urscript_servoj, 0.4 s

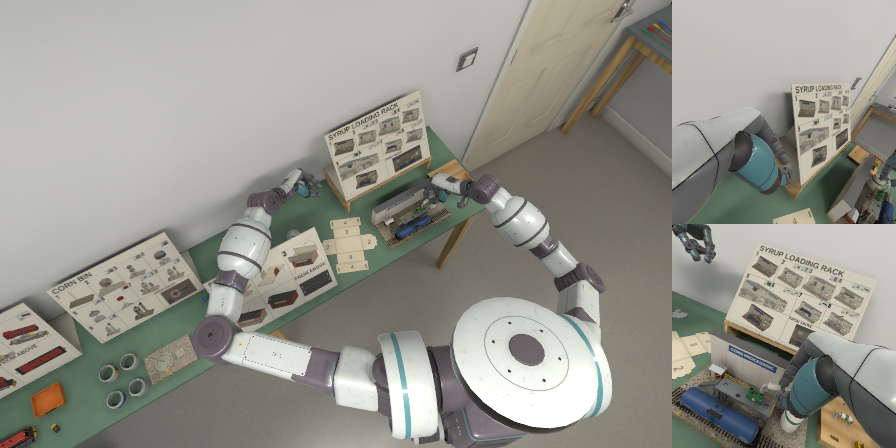R joints 48 37 -40 103 56 -60 16, 703 -80 987, -1 30 -95, 86 48 14, 0, tips 21 46 153, 24 73 155, 9 55 79. L joints 70 72 -63 95 111 -38 22, 720 358 1120, 0 -71 -71, -100 0 0, 0, tips 22 -44 153, 24 -72 155, 9 -55 93. Torso joints 551. Base. Camera -37 319 2392, 43 -1 -90, -10 -99 -4
servoj([0.8362, 0.6517, -0.6924, 1.8057, 0.9827, -1.0471, 0.2857]) # right
rq_move(255) # right
set_thumb([0.021, 0.046, 0.153]) # right
set_index([0.024, 0.073, 0.155]) # right
set_middle([0.009, 0.055, 0.079]) # right
servoj([1.2183, 1.2554, -1.1043, 1.6609, 1.9319, -0.6670, 0.3758]) # left
rq_move(255) # left
set_thumb([0.022, -0.044, 0.153]) # left
set_index([0.024, -0.072, 0.155]) # left
set_middle([0.009, -0.055, 0.093]) # left
set_torso([0.551])
set_base([0.000, 0.000, 0.0000])

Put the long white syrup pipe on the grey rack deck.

servoj([0.8252, 0.6519, -0.6898, 1.8090, 0.9686, -1.0319, 0.2919]) # right
set_thumb([0.022, 0.055, 0.150]) # right
set_index([0.026, 0.063, 0.151]) # right
set_base([0.000, 0.000, 0.0001])
